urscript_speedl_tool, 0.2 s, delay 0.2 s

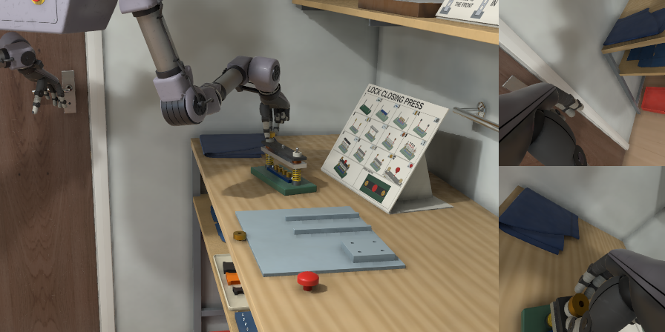R 66 461 2018, 2 100 -2, 29 1 96, 33, tips 15 23 124, 23 71 126, 5 71 125, -11 41 65, -27 38 58. L -619 415 2138, 0 100 0, -48 0 -88, 96, tips 15 12 123, 26 -105 124, 5 -106 125, -16 -106 122, -40 -102 103. Base. Camera 589, 0 27 96, 100 -1 0

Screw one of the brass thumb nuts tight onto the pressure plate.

speedl(in_tool([-0.002, 0.001, -0.002, 0.00, -0.02, -2.02]), a=5) # right
rq_move(166) # right
set_thumb([0.000, 0.000, 0.000]) # right
set_index([0.000, 0.000, 0.000]) # right
set_middle([0.000, 0.000, 0.000]) # right
set_ring([0.000, 0.000, 0.000]) # right
set_little([0.000, 0.000, 0.000]) # right
speedl(in_tool([0.000, 0.000, 0.000, 0.00, 0.00, 0.00]), a=5) # left
rq_move(0) # left
set_thumb([0.000, 0.000, 0.000]) # left
set_index([0.000, 0.000, 0.000]) # left
set_middle([0.000, 0.000, 0.000]) # left
set_ring([0.000, 0.000, 0.000]) # left
set_little([0.000, 0.000, 0.000]) # left
set_base([0.000, 0.000, 0.00])
